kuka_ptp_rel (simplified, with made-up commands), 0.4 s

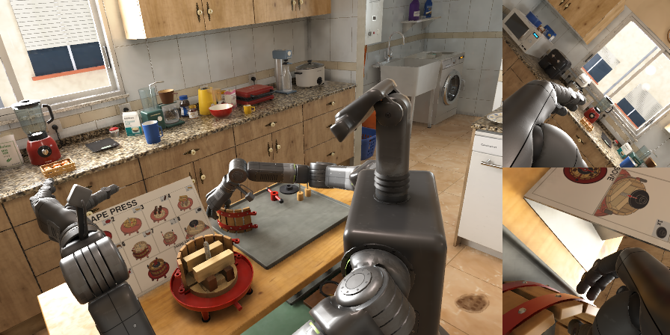R joints 62 46 -52 77 56 -65 -41, 624 -363 908, 27 -49 -83, 61 75 -25, 30, tips 15 24 124, 23 69 125, 6 69 125, -10 40 66, -21 39 60. L joints 59 41 -1 102 73 -59 77, 543 261 1353, 36 -93 2, -92 -36 -16, 96, tips 15 12 123, 21 -106 124, 4 -106 125, -13 -107 122, -28 -104 102. Torso joints 292. Base. Camera 13 671 1622, 37 -83 -41, -93 -36 -10

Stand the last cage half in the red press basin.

R: GRIP(20.9)
R: SET_thumb({thumb_x -0.1, thumb_y 3.9, thumb_z 0.0})
R: SET_index({index_x 0.0, index_y -6.3, index_z 0.0})
R: SET_middle({middle_x 0.0, middle_y -3.7, middle_z -0.1})
